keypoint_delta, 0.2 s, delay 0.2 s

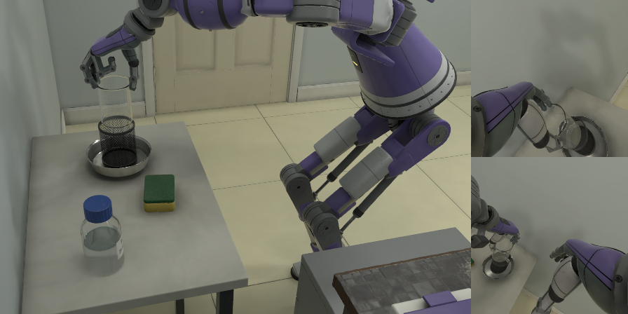R -185 342 1228, 0 100 0, -96 0 -27, 96, tips 15 -12 123, 21 106 124, 4 106 125, -13 107 122. L -242 496 1039, -4 100 1, 100 4 -8, 64, tips 15 -8 124, 23 -86 125, 6 -86 125, -10 -43 56. Camera 716, 2 55 84, 100 -4 0

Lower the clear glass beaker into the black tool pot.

R500500500 L497500508485499501514500498t501486499i499508500m500507499r500500500
